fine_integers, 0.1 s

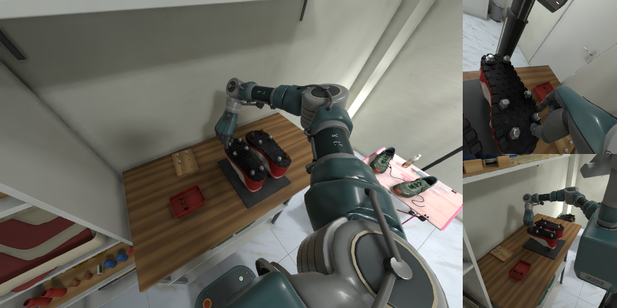R 540 -275 194, 0 1 -100, -54 84 1, 15, tips 15 26 125, 15 69 125, 6 43 69, -10 41 62, -22 40 56. Base. Head -30 49. Camera 122 -44 678, 57 -33 -76, -50 -87 0
53999,-27531,19405,8857,-30119,-135,1476,1517,2622,12465,1461,6911,12522,635,4285,6881,-1023,4063,6177,-2150,3984,5570,0,0,0,-5254,8553

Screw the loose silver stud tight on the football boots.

53971,-27495,19546,16179,-26818,-24,1456,1551,2637,12462,1455,6808,12518,630,4321,7006,-1024,4072,6453,-2124,3960,5706,-3,-4,-1,-5248,8553
